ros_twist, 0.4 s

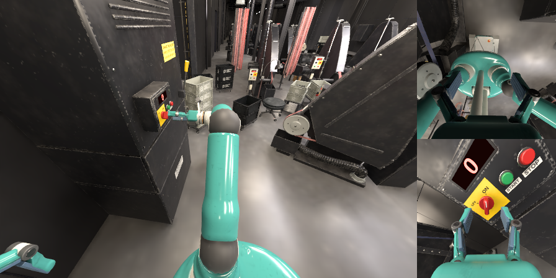R 338 -678 1198, 100 0 0, 0 -69 -73, 59. L 302 -37 1296, 0 0 -100, 0 -100 0, 96. Camera 73 -85 1555, 11 -77 -63, -99 -14 0

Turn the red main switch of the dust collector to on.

right_twist: {linear: {x: -0.196, y: -0.001, z: 0.000}, angular: {x: 0.00, y: 0.00, z: 0.02}}
right_gripper: {position: 0.096}
left_twist: {linear: {x: 0.000, y: 0.000, z: 0.000}, angular: {x: 0.00, y: 0.00, z: 0.00}}
left_gripper: {position: 0.096}
